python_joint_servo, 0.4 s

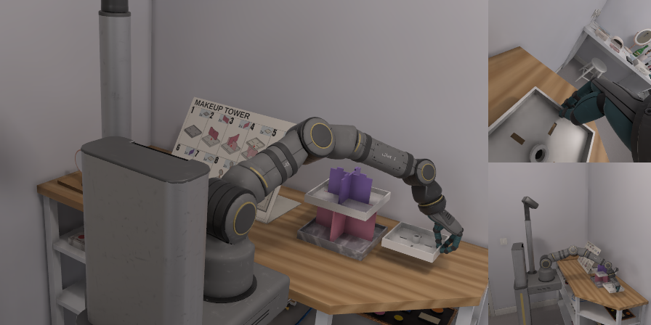R joints 5 64 -38 59 13 43 69, 597 -297 70, 21 13 -97, 0 -99 -14, 0, tips 13 31 104, 18 41 105, 3 42 105. Torso joints 568. Base. Camera -735 -556 736, 78 51 -36, 56 -82 6
arm.servo_j([0.090, 1.123, -0.658, 1.025, 0.231, 0.743, 1.200])
arm.gripper.move(0.000)
arm.move_thumb(0.013, 0.031, 0.104)
arm.move_index(0.018, 0.041, 0.105)
arm.move_middle(0.003, 0.042, 0.105)
torso.move(0.568)
base.move(0.000, 0.000, 0.000)

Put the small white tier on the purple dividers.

arm.servo_j([0.081, 1.012, -0.674, 0.987, 0.211, 0.880, 1.166])
arm.move_thumb(0.019, 0.071, 0.077)
arm.move_index(0.015, 0.014, 0.088)
arm.move_middle(0.005, 0.028, 0.096)
